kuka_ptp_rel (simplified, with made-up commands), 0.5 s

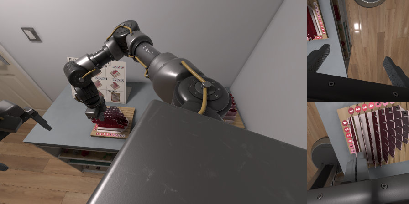R joints 91 42 -110 105 -72 -4 -47, 491 -307 157, -1 0 -100, 34 -94 0, 1. L joints 135 -11 -122 95 -44 40 -159, 453 -56 394, 0 0 -100, 0 100 0, 110. Torso joints 857. Base. Head -66 49. Camera 82 -72 730, 27 -60 -75, -91 -41 0

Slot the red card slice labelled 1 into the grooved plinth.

R: PTP_REL {A1 -5.33, A2 -2.64, A3 -1.47, A4 -6.45, A5 2.72, A6 -1.33, A7 -3.49}
R: GRIP(0.0)
L: PTP_REL {A1 0.03, A2 -0.03, A3 0.05, A4 0.02, A5 -0.02, A6 0.00, A7 0.06}
